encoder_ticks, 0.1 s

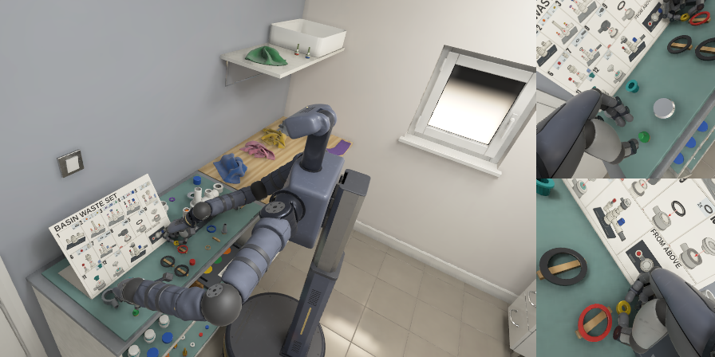R joints 39 -2 -66 78 8 -71 49, 517 131 16, 0 0 -100, 94 34 0, 9, tips 17 29 107, 18 62 108, 6 44 69, -10 40 61, -21 40 55. L joints 68 90 -97 97 114 -29 -42, 444 473 86, 0 0 -100, -87 50 0, 27, tips 15 -26 124, 24 -67 125, 6 -68 125, -10 -40 66, -22 -39 59. Torso joints 721. Base. Camera -96 983 1131, 23 -79 -57, -92 -37 14
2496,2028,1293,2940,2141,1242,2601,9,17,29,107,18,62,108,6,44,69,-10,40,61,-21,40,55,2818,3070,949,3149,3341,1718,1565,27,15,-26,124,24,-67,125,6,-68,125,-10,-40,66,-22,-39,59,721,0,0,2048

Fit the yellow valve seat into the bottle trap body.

2506,2028,1302,2966,2150,1211,2595,0,17,31,105,19,57,106,6,44,66,-10,40,59,-21,41,53,2818,3070,949,3149,3341,1718,1565,26,15,-26,124,23,-67,126,6,-67,125,-10,-40,66,-21,-39,59,721,0,0,2048
